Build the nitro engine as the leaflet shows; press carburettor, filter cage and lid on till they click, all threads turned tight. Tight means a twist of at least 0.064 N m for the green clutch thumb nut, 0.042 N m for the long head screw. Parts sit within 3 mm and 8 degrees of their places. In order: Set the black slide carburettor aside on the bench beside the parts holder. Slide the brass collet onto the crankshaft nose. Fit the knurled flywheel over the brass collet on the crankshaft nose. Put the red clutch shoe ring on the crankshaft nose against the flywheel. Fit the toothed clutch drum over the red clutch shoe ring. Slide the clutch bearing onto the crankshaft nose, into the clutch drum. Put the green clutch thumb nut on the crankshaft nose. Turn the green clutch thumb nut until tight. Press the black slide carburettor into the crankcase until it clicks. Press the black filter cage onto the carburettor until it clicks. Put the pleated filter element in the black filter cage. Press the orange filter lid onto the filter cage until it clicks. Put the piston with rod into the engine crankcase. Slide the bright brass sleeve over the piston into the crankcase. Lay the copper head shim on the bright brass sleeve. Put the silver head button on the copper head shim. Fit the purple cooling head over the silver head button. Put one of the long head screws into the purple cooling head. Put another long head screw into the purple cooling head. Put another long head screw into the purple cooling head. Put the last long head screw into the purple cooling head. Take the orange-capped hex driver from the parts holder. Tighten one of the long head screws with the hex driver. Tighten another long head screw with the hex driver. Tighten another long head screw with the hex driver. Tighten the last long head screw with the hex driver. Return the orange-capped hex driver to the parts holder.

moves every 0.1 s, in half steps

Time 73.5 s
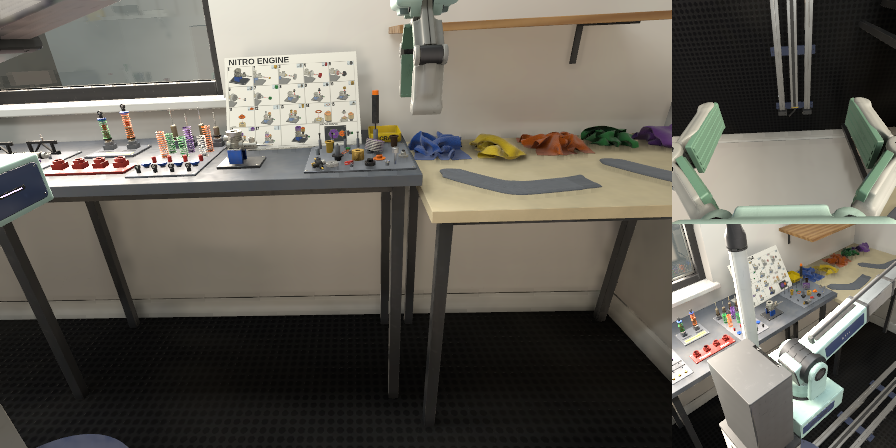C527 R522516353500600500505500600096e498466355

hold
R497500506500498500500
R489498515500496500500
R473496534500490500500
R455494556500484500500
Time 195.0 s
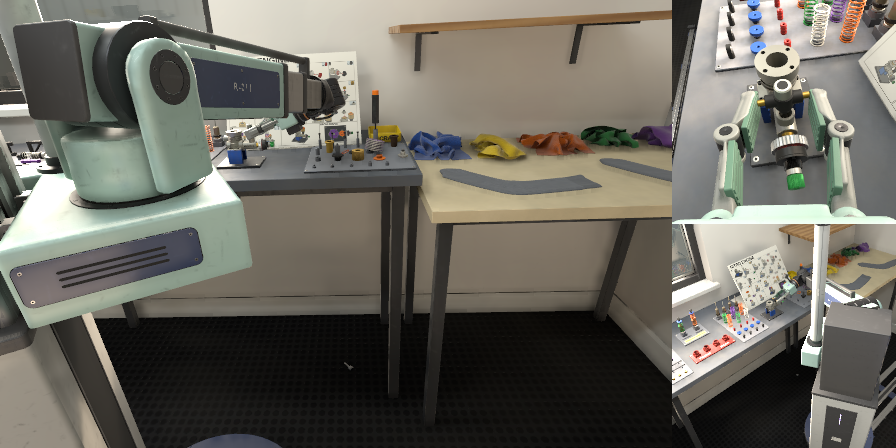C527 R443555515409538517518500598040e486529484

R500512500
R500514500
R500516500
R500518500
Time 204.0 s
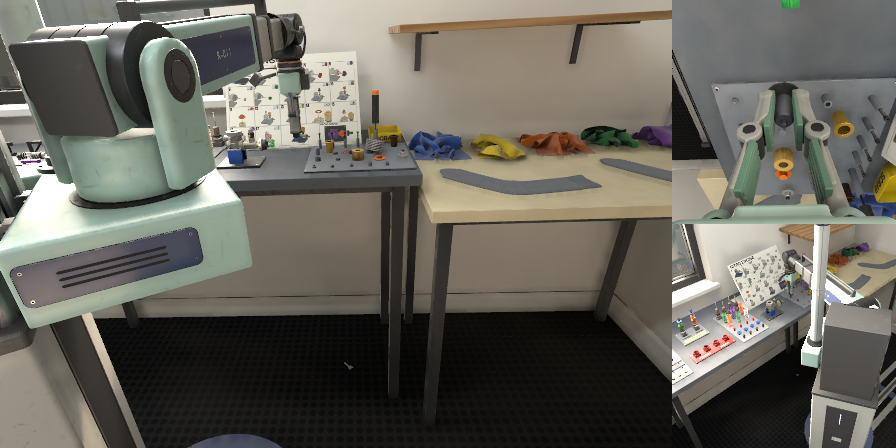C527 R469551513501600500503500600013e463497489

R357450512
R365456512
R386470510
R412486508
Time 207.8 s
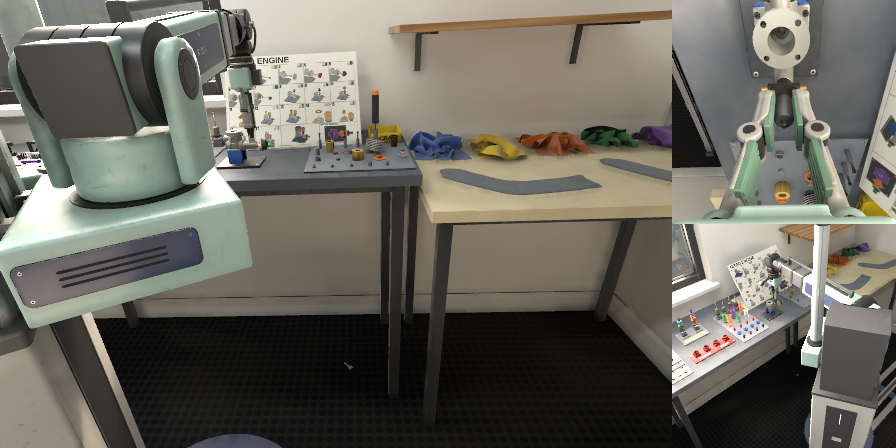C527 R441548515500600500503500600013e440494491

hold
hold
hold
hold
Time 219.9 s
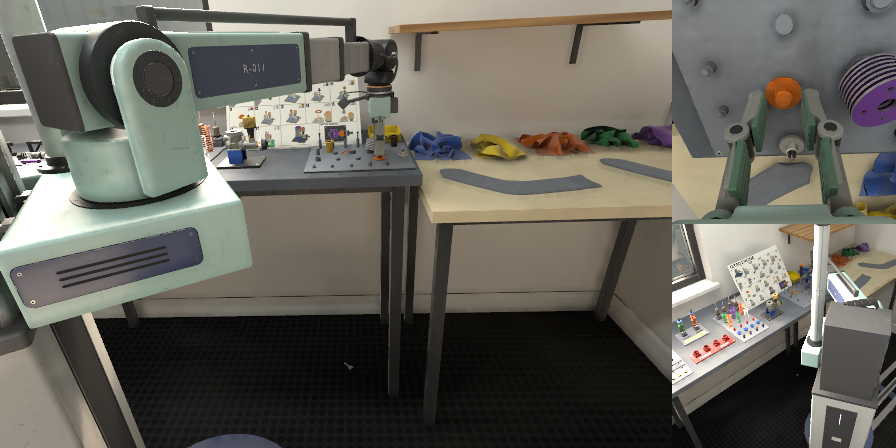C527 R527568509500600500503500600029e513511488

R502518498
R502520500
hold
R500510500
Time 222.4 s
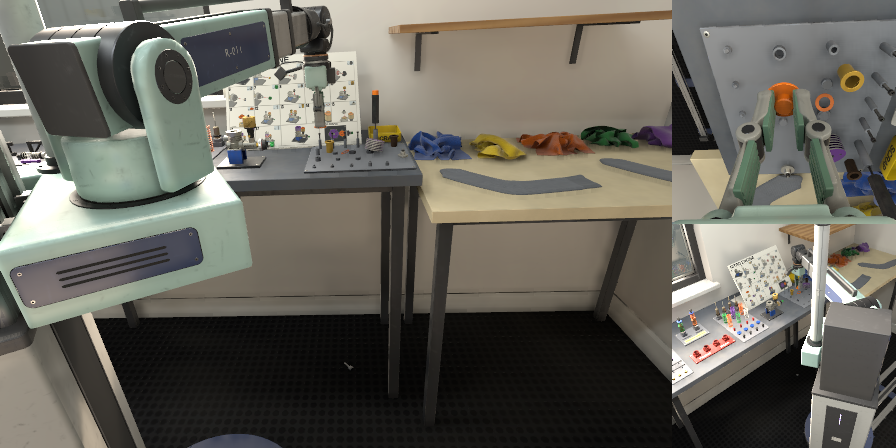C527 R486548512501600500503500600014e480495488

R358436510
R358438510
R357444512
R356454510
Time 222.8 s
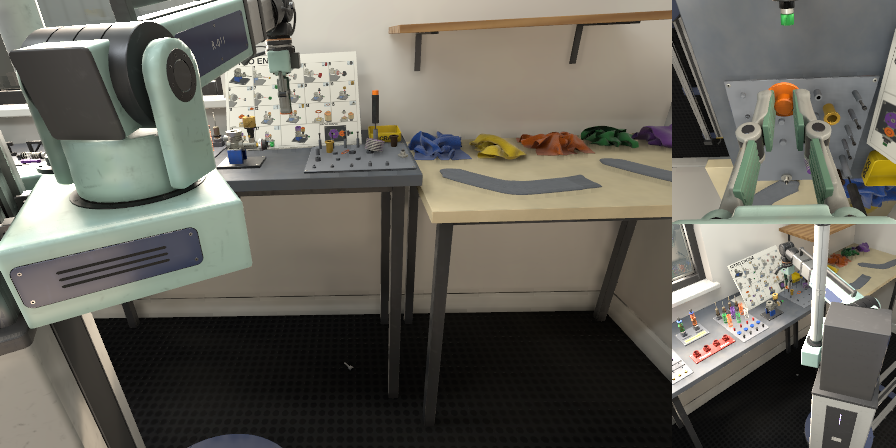C527 R467540513501600500503500600014e461487489

R359468512
R372484509
R394500507
R426512504
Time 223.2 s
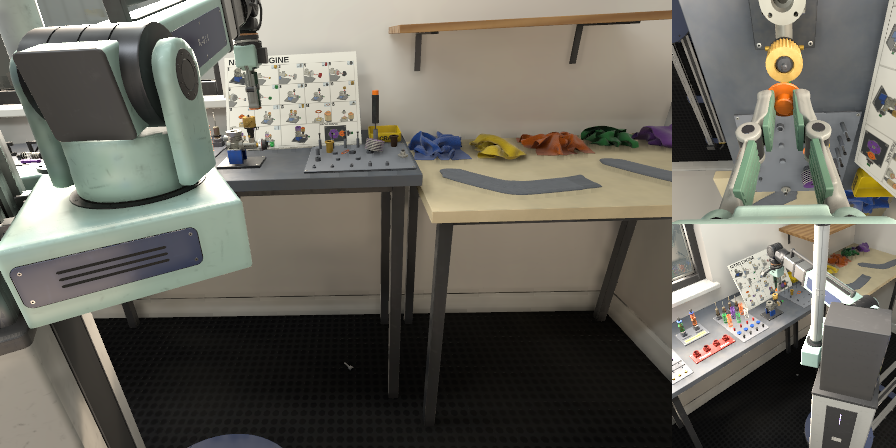C527 R445536515501600500503500600015e445484491

R456516504
R480514502
hold
hold
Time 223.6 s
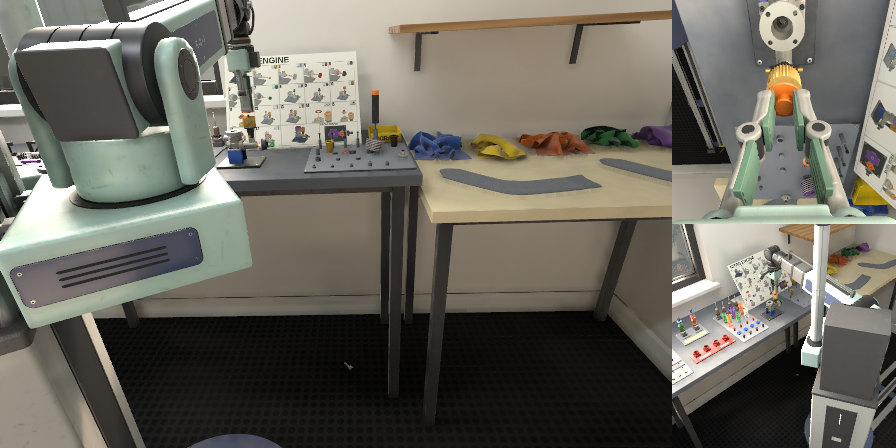C527 R441538515500600500503500600014e440486491

hold
R500502500
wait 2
R500502500
R500506500
R500510500
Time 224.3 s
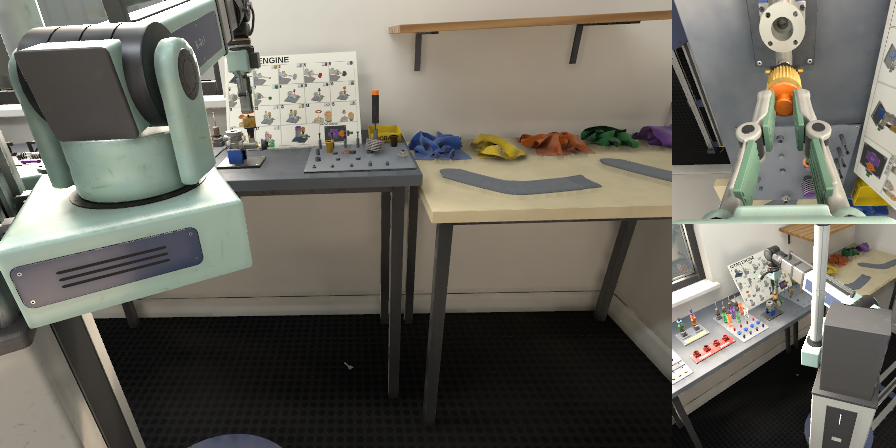C527 R441538515500600500503500600014e440486491

R500514500
R500514500
R500514500
R500514500
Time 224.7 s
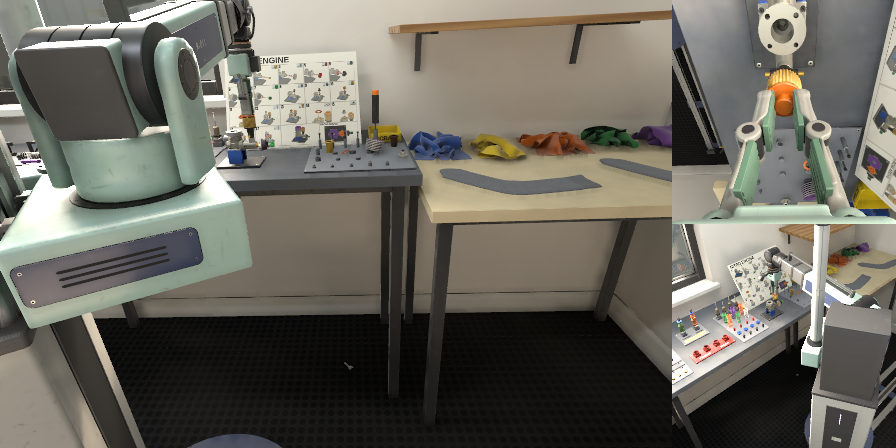C527 R441541515500600500503500600014e440488491

R500516500
R500520500
R500524500
R500528500
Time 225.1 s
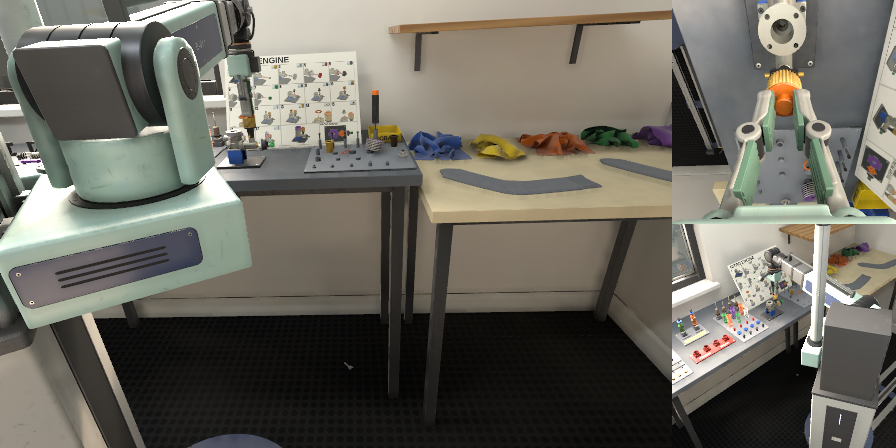C527 R441541515500600501503499600014e440488491

R500500502
hold
hold
R500500500
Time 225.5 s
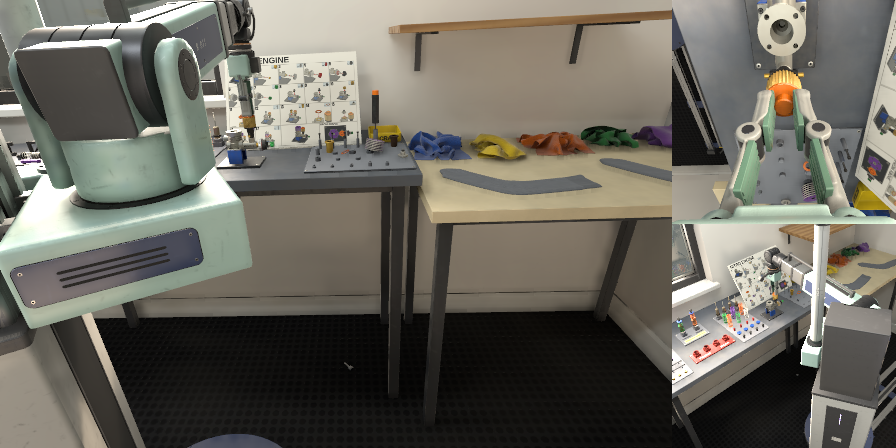C527 R441541515500600500503500600014e440488491

hold
hold
R500496500
R500494500
hold
hold
R500500500
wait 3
R500500500500500500511
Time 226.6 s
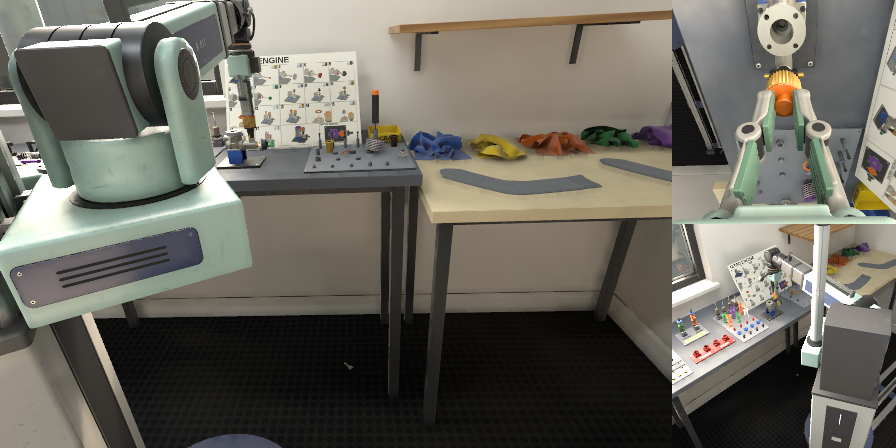C527 R441541515500600500503500600014e440488491

hold
hold
hold
hold
R500494500
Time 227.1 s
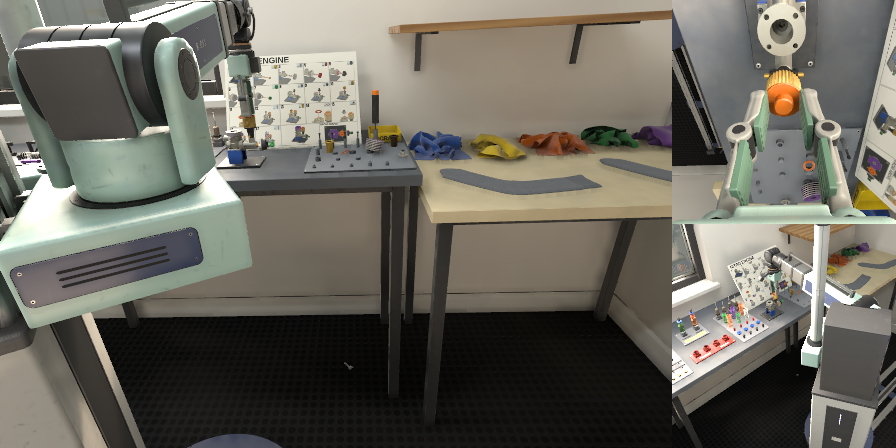C527 R441541516500600500503500600026e440488491

R502486498
R511478493
R525474486500498500504
R552474473500494500500
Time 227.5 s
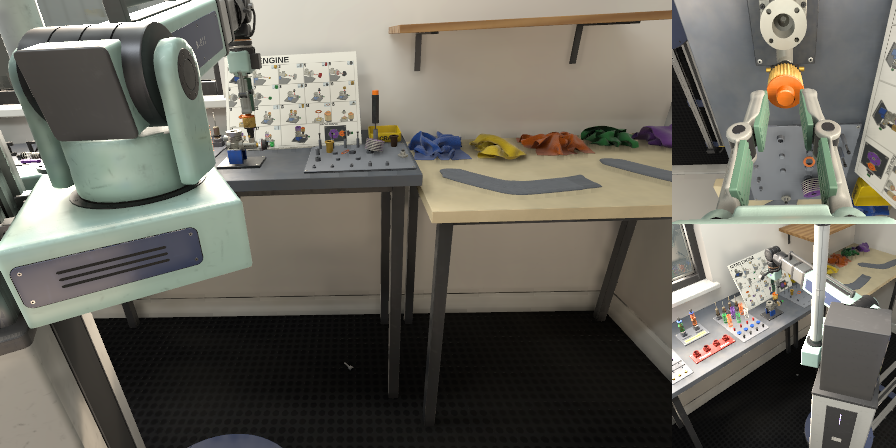C527 R442539515500600500503500600026e441486490

R577476461500490500500
R606482449500486500500
R629488437500482500500
R642498425500480500500
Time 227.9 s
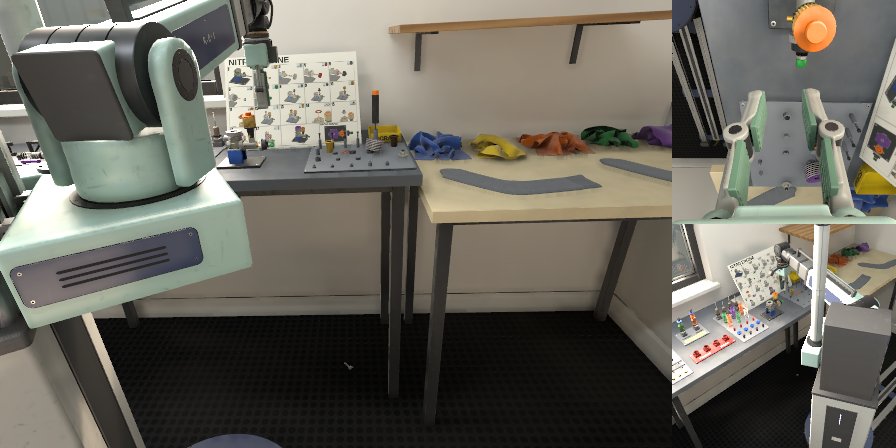C527 R456535508500600500496500600030e453483484

R647508417500480500500
R645518409498478498500
R640528402498478498500
R636538396498476498500
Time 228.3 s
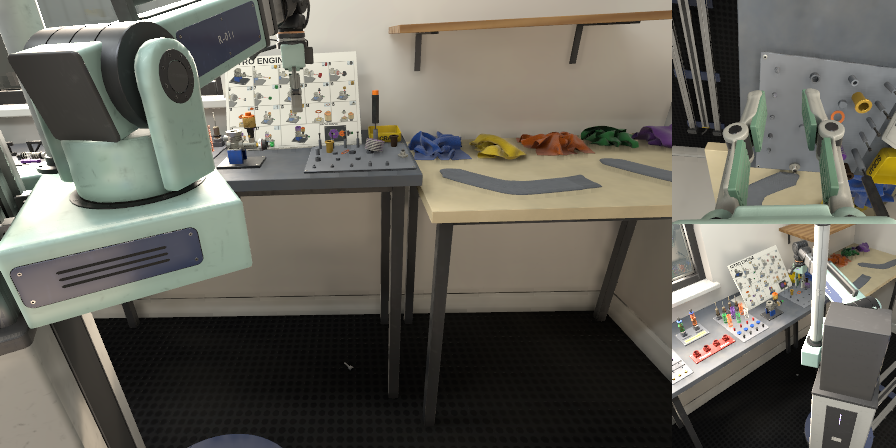C527 R478537495499600500485500599030e471485472

R631546392500476498500
R627554391500476498500
R621564391500474498500
R613576394500474498500
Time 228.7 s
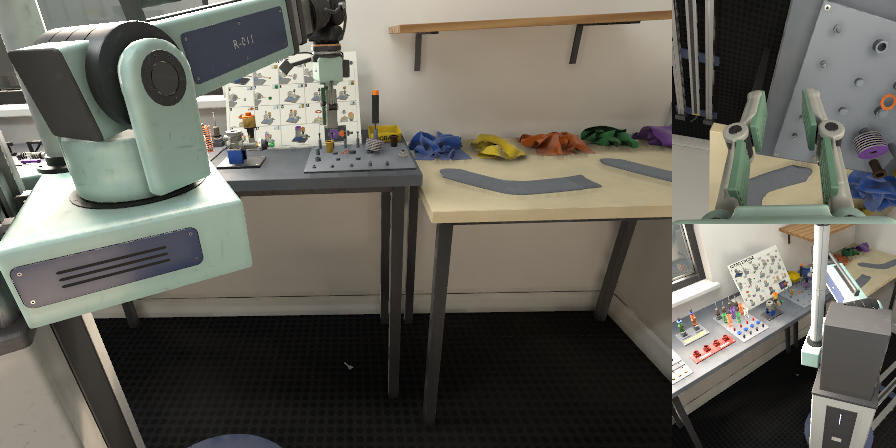C527 R498545478499600500473500596030e486492457

R608588398500474498500
R598602403500476498500
R588614408498476498500
R575626415498476498500
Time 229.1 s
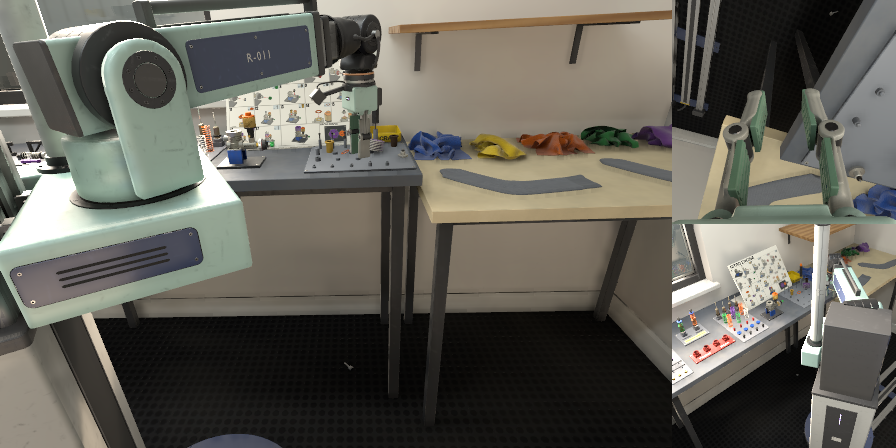C527 R514559463499600500460499592030e498503444

R562636422498476498500
R542646434500476500500
R527656443500476500500
R508662453500476500500
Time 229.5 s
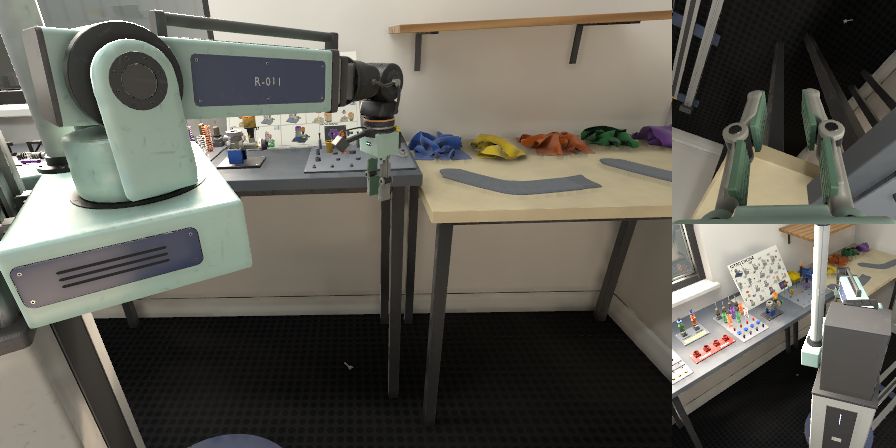C527 R522581452499600500449500586030e504521435

R493668460500476498500
R479666470500478498500
R468664475500478498500
R464648481500482500500
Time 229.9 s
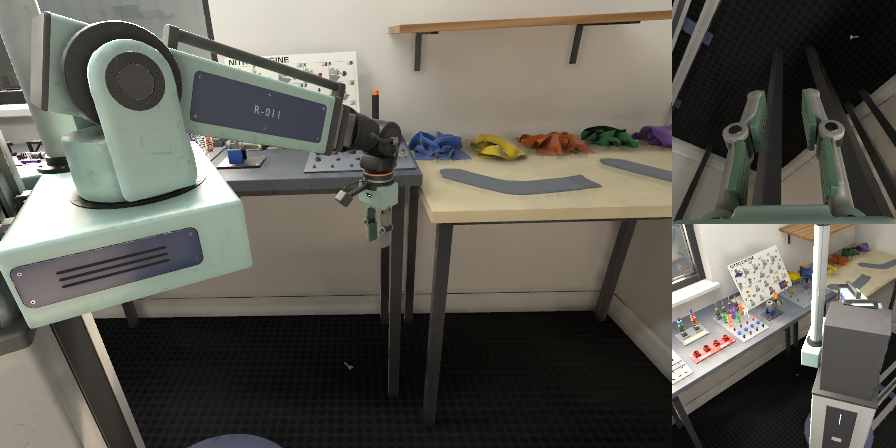C527 R520607447500600500438500579030e503541431

R465628485500484500500
R471598488500488500500
R477570492
R486542495
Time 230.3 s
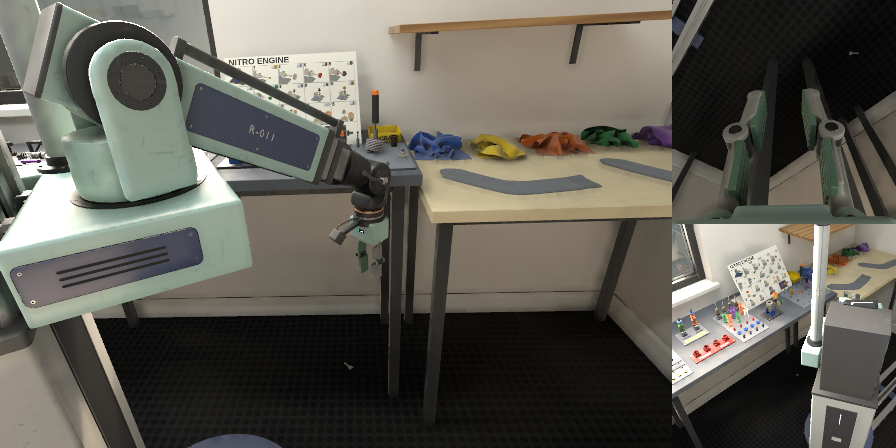C527 R515624445500600500433500574030e499555430

R492520497500498500500
hold
hold
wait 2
R500502500
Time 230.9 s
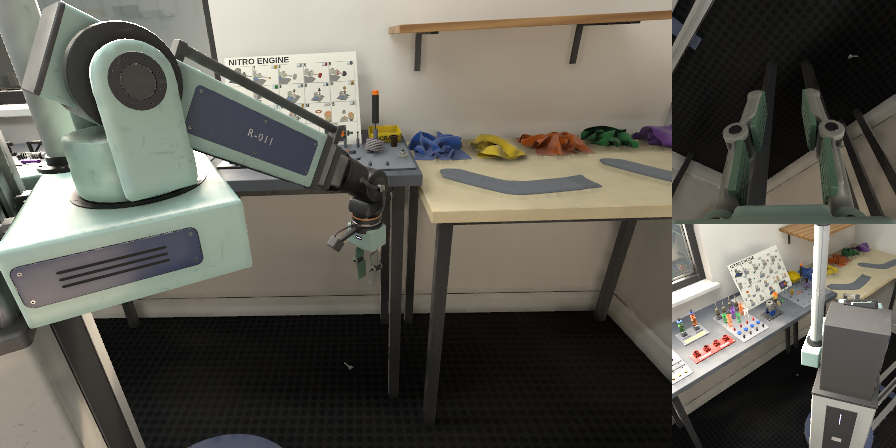C527 R514627444500600500432500573030e499557430

R500508500e500508500
R500516502e500516502
R500526502e500526502
R500534500e500534502
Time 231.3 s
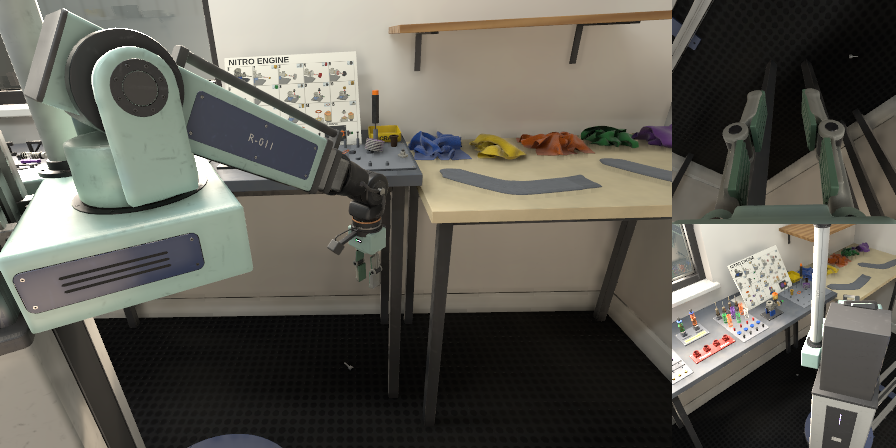C527 R514630445500600500432500573030e499559430

R500542500e500542500
R500550500e500550500
R500558500e500558502
R500568500e500566502
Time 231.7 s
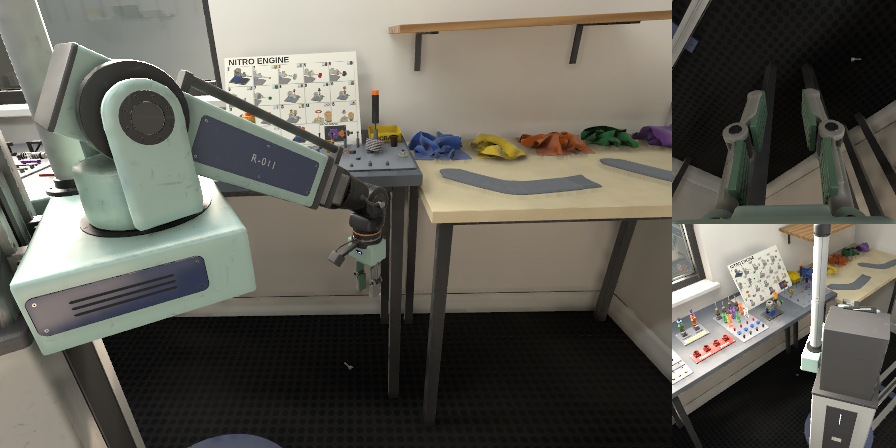C527 R514637444500600500432500573030e499567430

R500572500e500570502
R500572500e500572502
R500570500e500568502
R500562500e500562500
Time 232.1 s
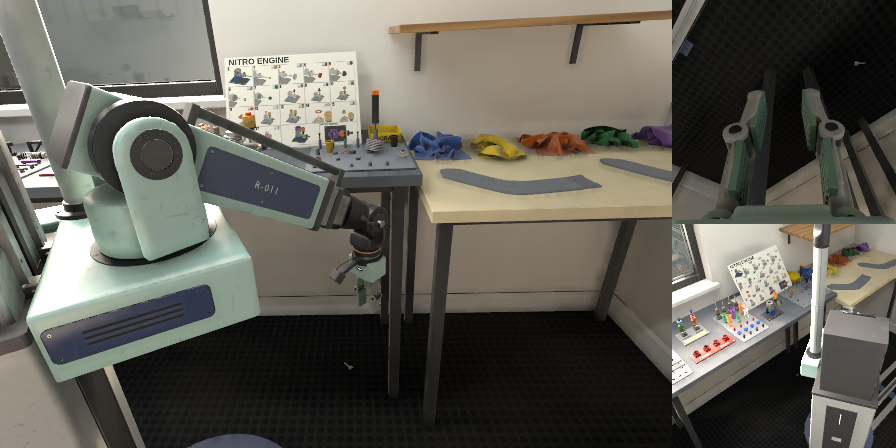C527 R514647445500600500432500573030e499577430

R500558500e500558500
R500554500e500554500
R500554500e500554500
R500556500e500556500
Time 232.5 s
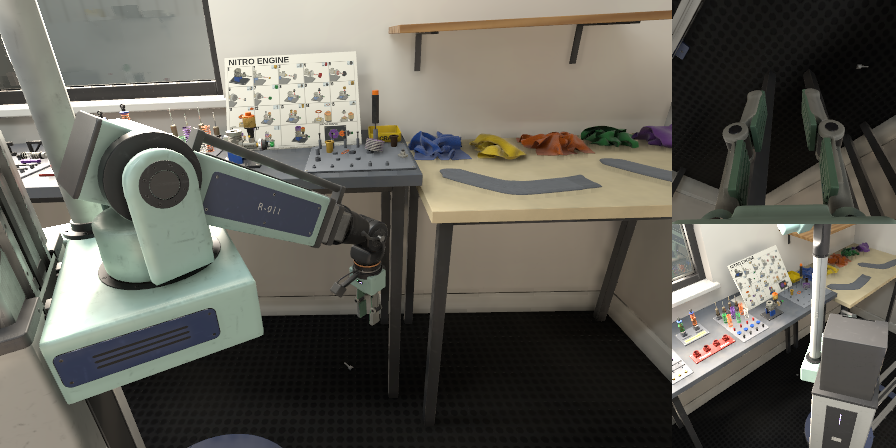C527 R514656445500600500432500573030e499586430

R500556500e500556500
R500556500e500556500
R500554500e500554500
R500554500e500554500
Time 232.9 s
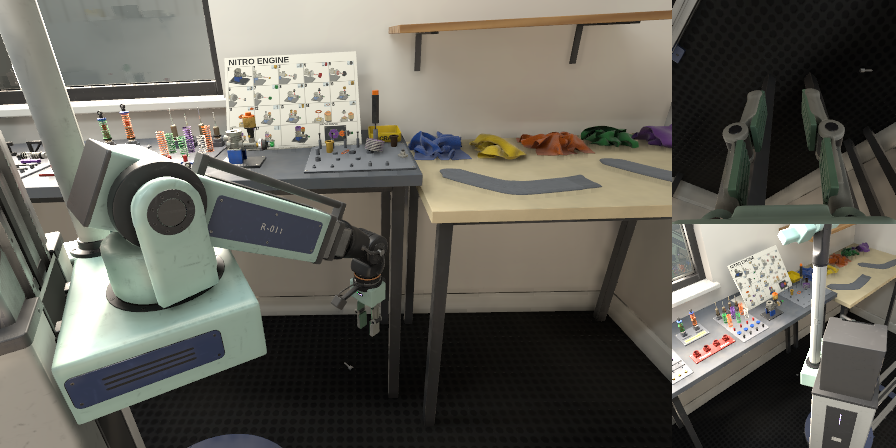C527 R514666445500600500432500573030e499595430

R500554500e500554500
R500556500e500556500
R500556500e500556500
R500556500e500556500
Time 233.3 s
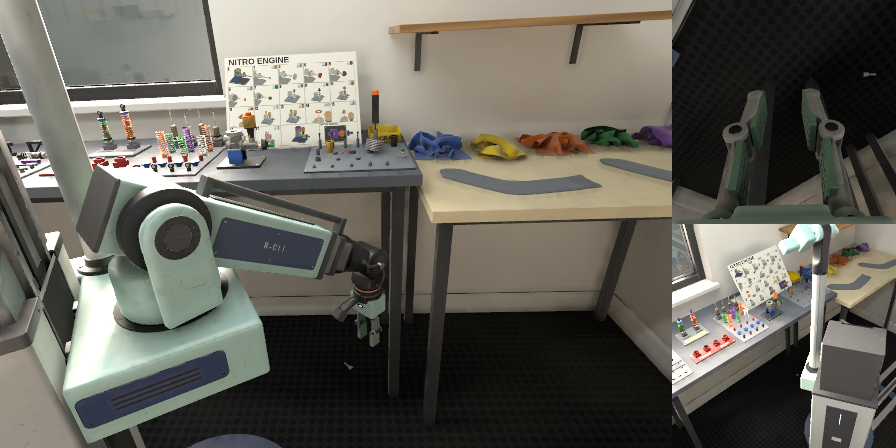C527 R514673445500600500432500573030e499603430

R500556500e500556500
R500556500e500556500
R500556500e500556500
R500556500e500556500
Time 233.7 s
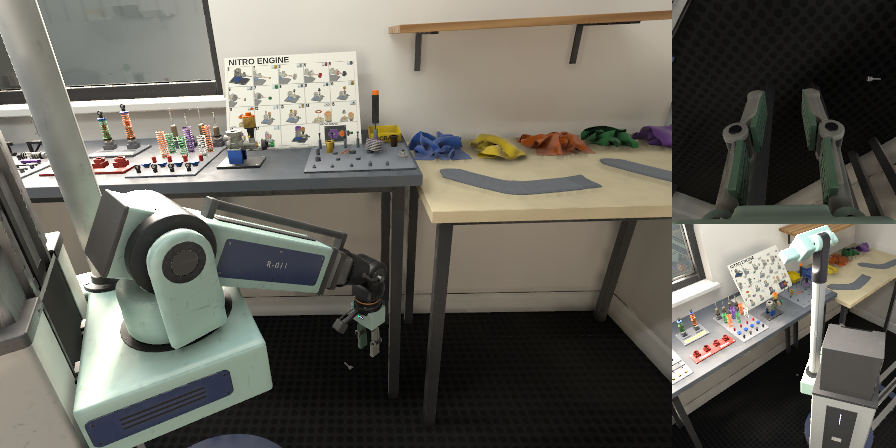C527 R514683445500600500432500573030e499612430

R500556500e500556500
R500554500e500556500
R500558500e500558500
R500560500e500560500
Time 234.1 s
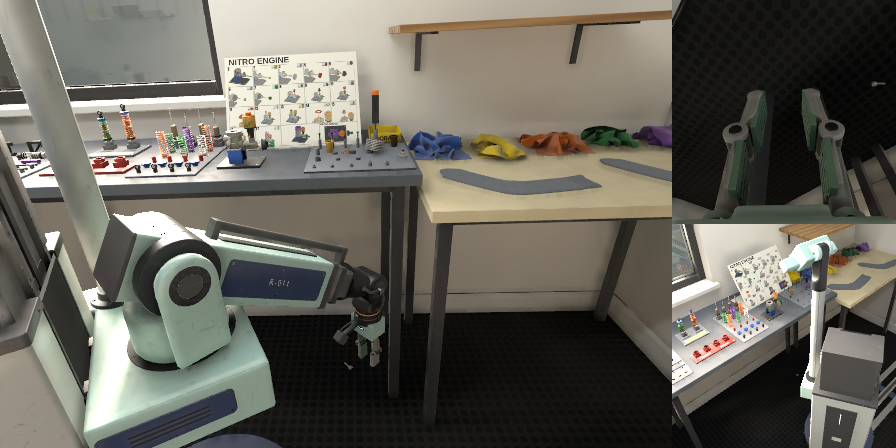C527 R514692445500600500432500573030e499621430

R500558500e500558500
R500556500e500556500
R500554500e500554500
R500554500e500554500
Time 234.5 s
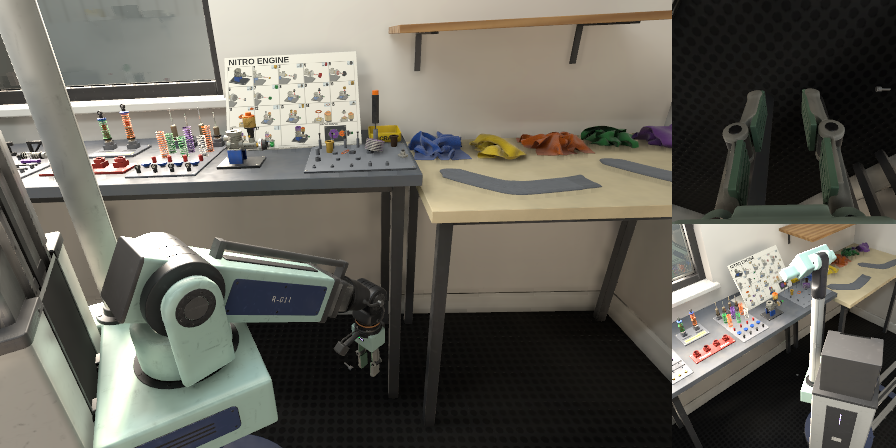C527 R514699445500600500432500573030e499629430

R500554500e500554500
R500554500e500554500
R500554500e500554500
R500554500e500554500
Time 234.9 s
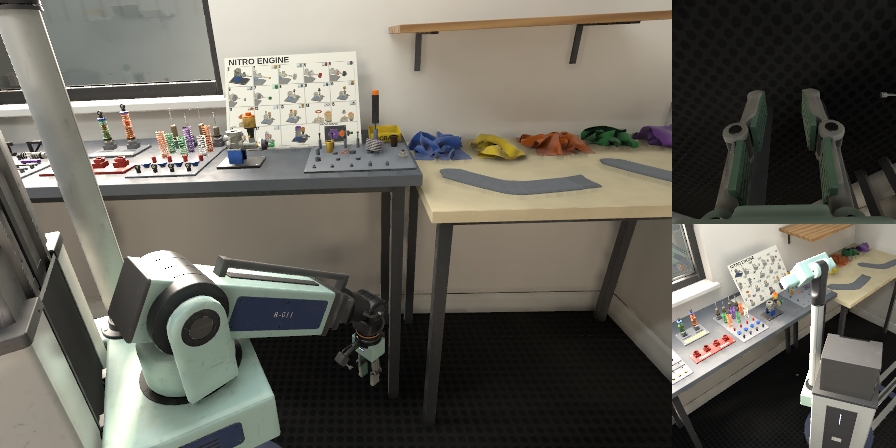C527 R514709445500600500432500573030e499638430

R500554500e500554500
R500554500e500554500
R500552500e500554500
R500554500e500556500
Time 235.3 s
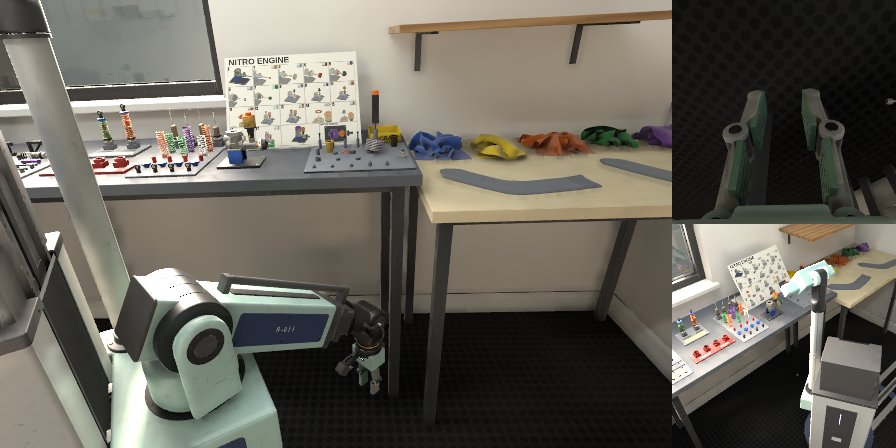C527 R514717445500600500432500573030e499646430

R500554500e500554500
R500550500e500552500
R500544500e498546500
R500536500e500536500
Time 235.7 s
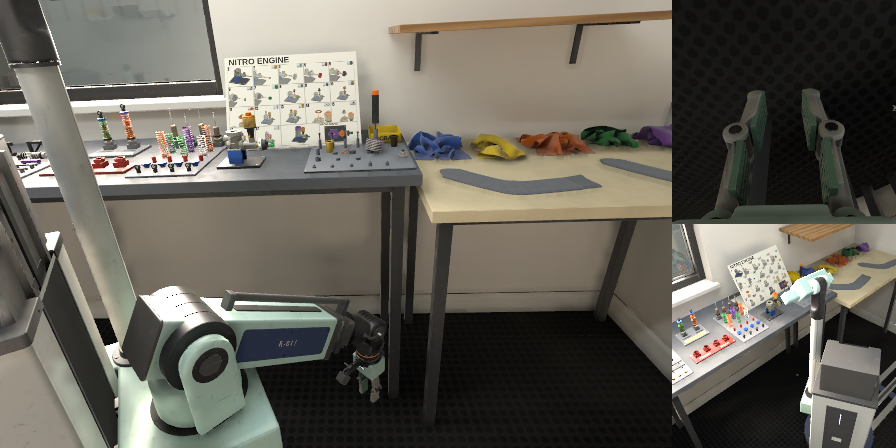C527 R514724445500600500432500573030e499654430

R500526500e500526500
Re500516500
hold
hold
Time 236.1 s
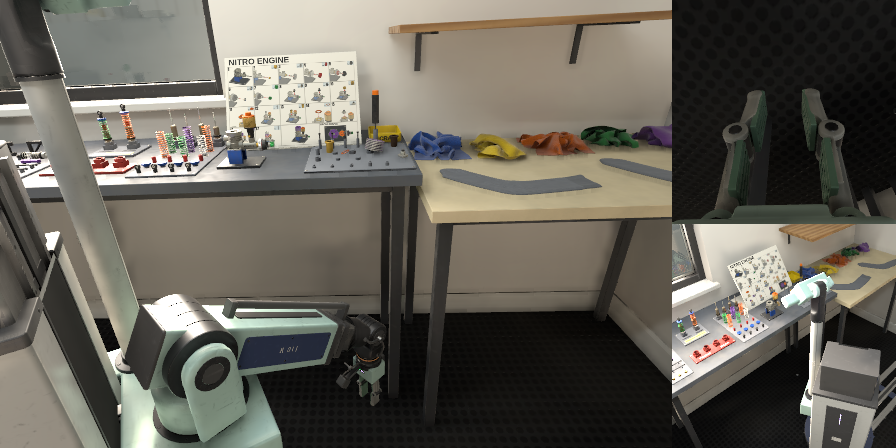C527 R514727445500600500432500573030e499657430

hold
hold
R498502502500498500500
R493504511500494500500
R486506523500488500500
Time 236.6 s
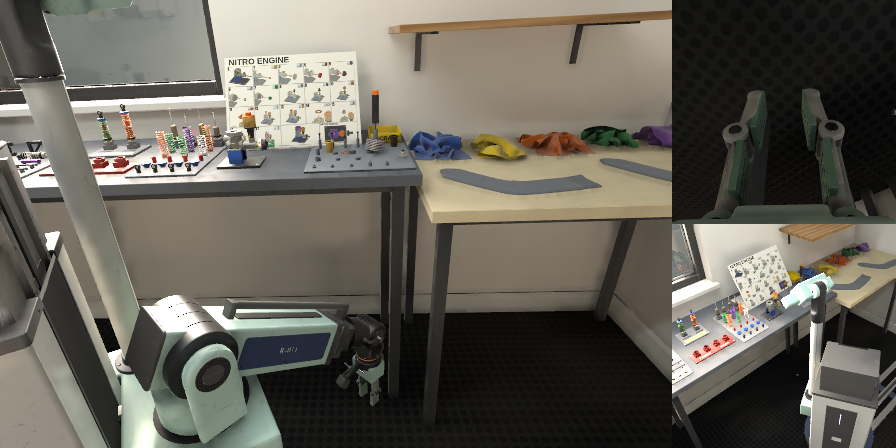C527 R514727445500600500431500572030e498657430

R474510546500476502500
R462516572502464502500
R448522599502450502500
R442530617504440502500
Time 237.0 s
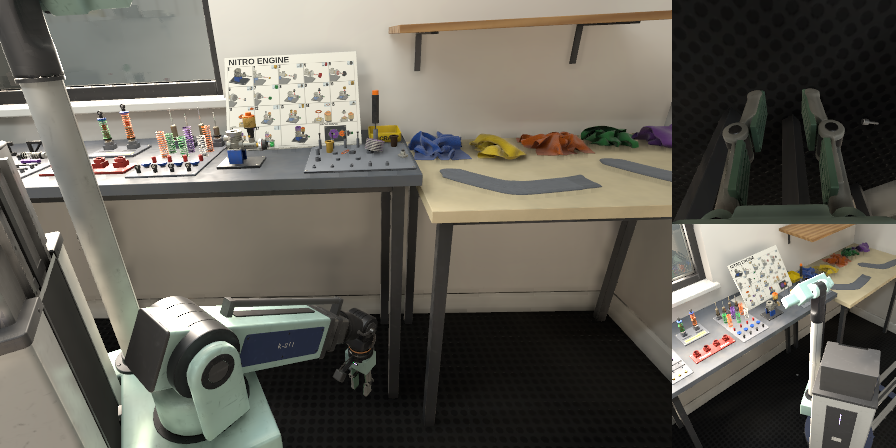C527 R509729454499600500421499561030e495659438

R441540630504432502500
R445550635504430502500
R456562636504428502500
R464574636504430502500
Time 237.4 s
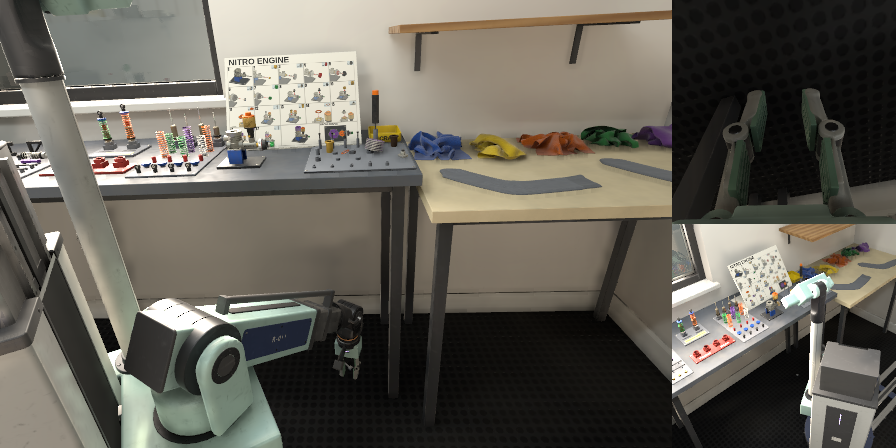C527 R500737477499600502403498524030e490666455

R472582635506430501500
R477586632506430501500
R485588630506430501500
R493588625506430501500
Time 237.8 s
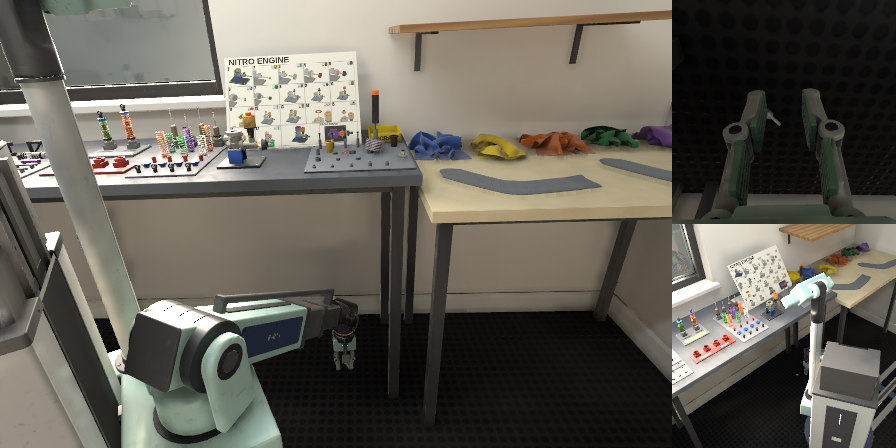C527 R497750497497600503401497487030e489678474

R504586618506430501500
R513584609506432499500
R523584600506434499500
R526582590506440499500
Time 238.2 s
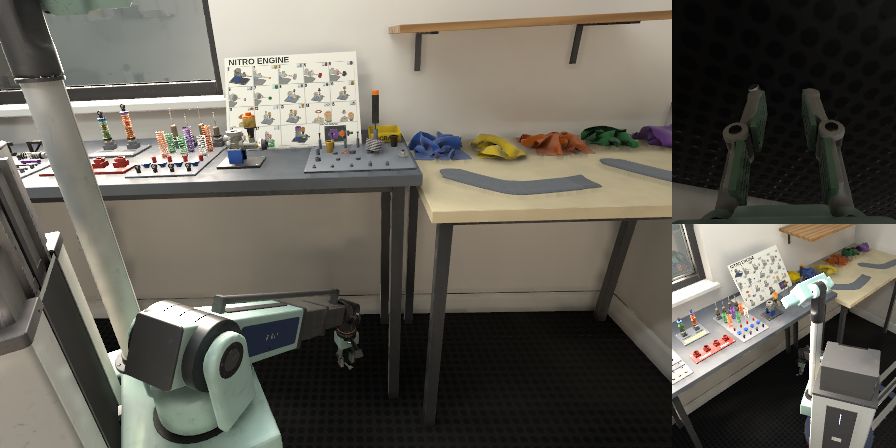C527 R499763514495600505412498453030e492691490

R529580578506450499500
R525576562504460500500
R522568544504474500500
R517558531
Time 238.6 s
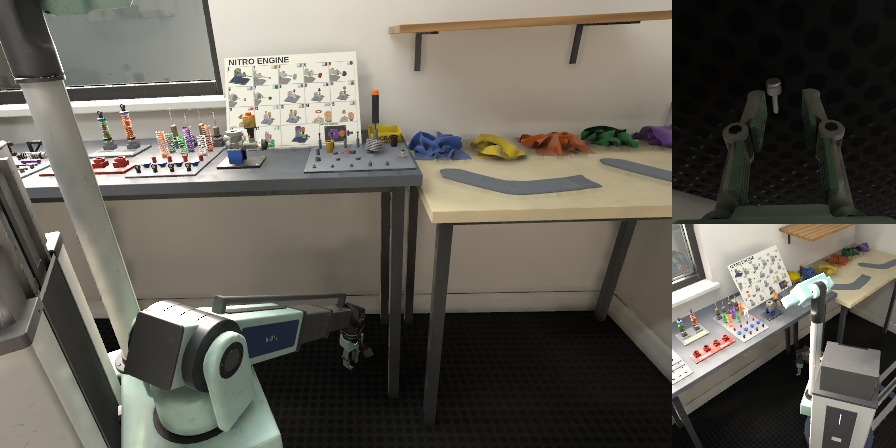C527 R503775523494600506424500435030e497703501

R512542519
R507530511
hold
R502508502
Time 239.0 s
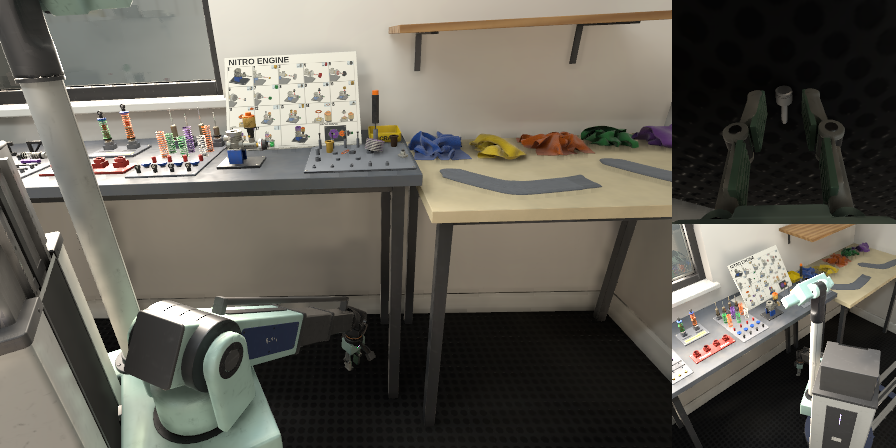C527 R504779525494600507425500434030e498708503

hold
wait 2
R500504500
R500508498
R500512498500502500500
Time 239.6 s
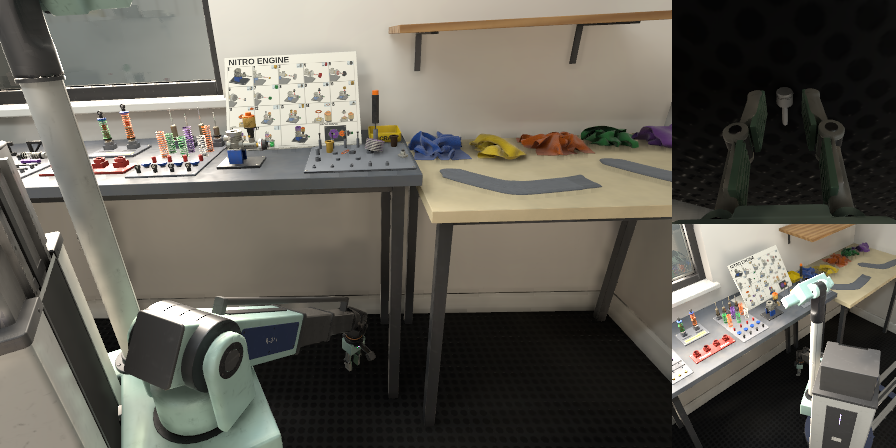C527 R504780525494600507425500434030e498709503

R502514498500504500500
R502514498
R502516498500504500500
R500516498
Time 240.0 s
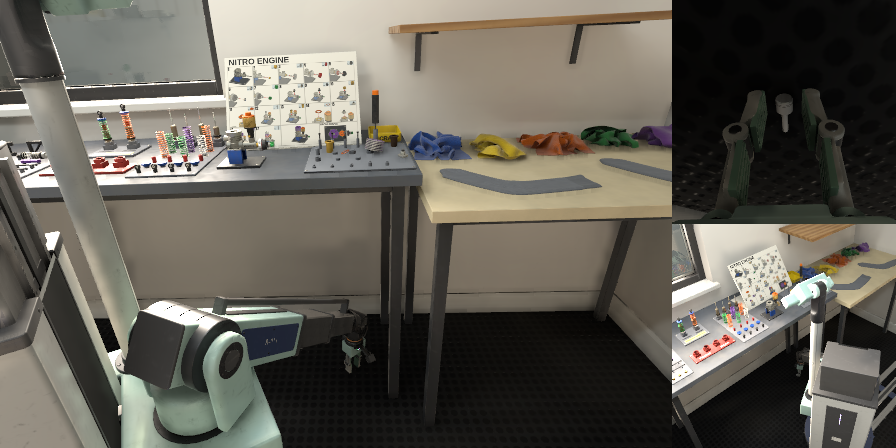C527 R504782525494600507424500436030e499711503

R500516500
R500516500
R500516500
R500514500
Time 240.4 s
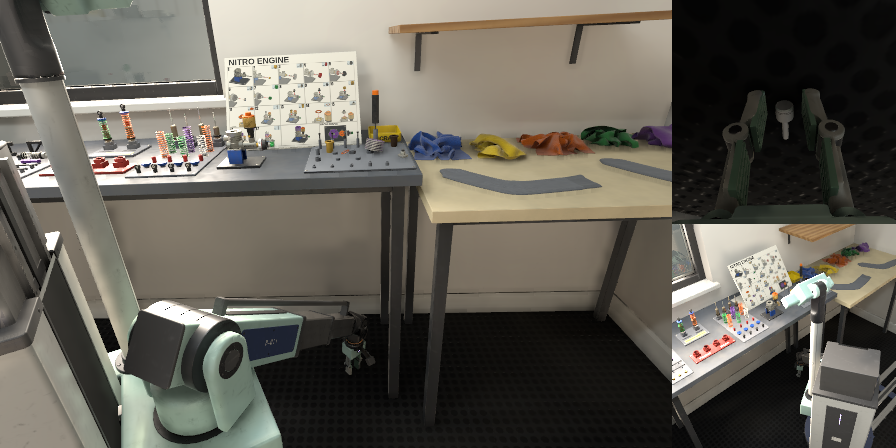C527 R504784525494600507423500436030e499713503

hold
hold
hold
hold
R500500500500500500470
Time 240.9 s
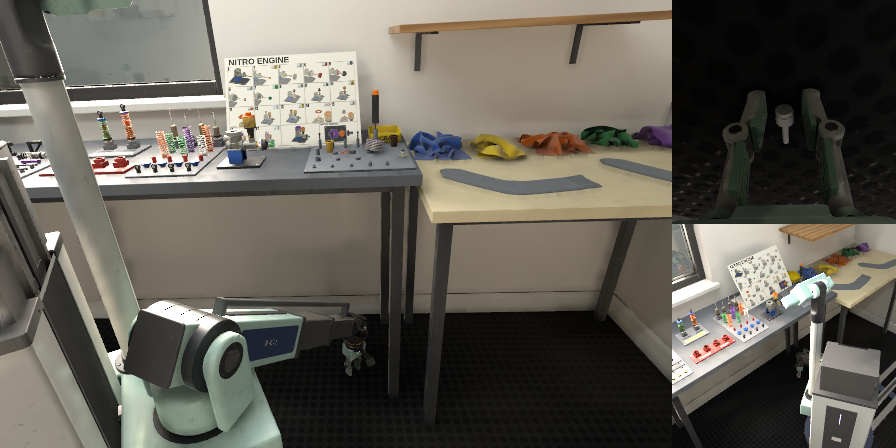C527 R504786525494600507423500436030e499714503

hold
hold
hold
hold
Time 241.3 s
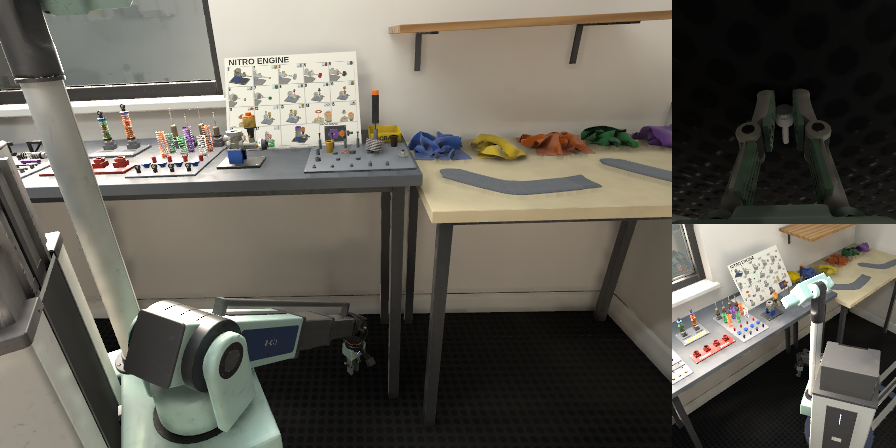C527 R504786525494600507423500436014e499714503

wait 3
R500496500
R498490500
R494478499
R490466495
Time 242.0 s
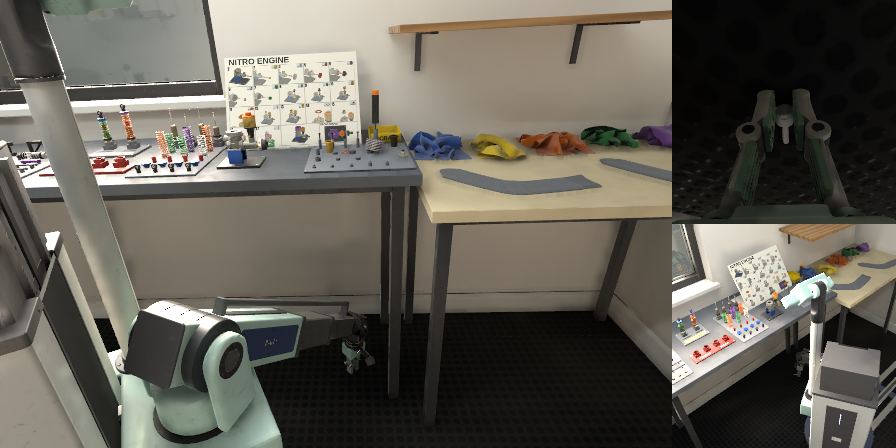C527 R504784525494600507423500436014e499713503

R483448487
R478432478500498500500
R471418462498496500500
R463408447498494498500
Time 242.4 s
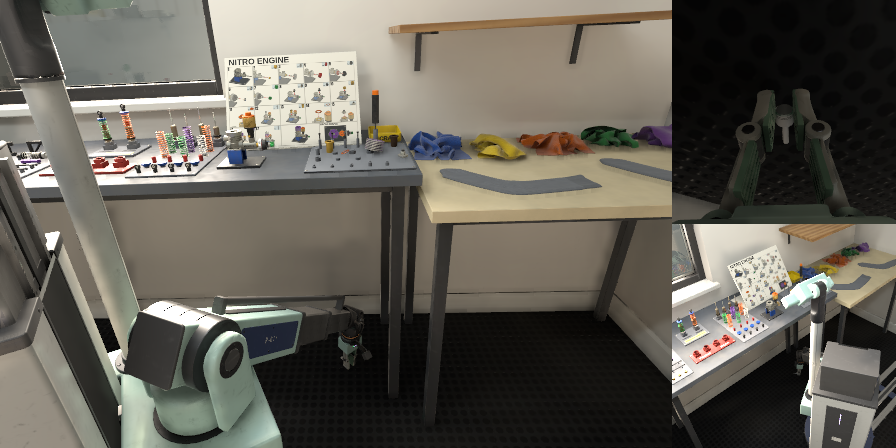C527 R500774521494600506424500435014e495704500

R462404427496494498500
R462400413496492498500
R471402398496494498500
R482406389
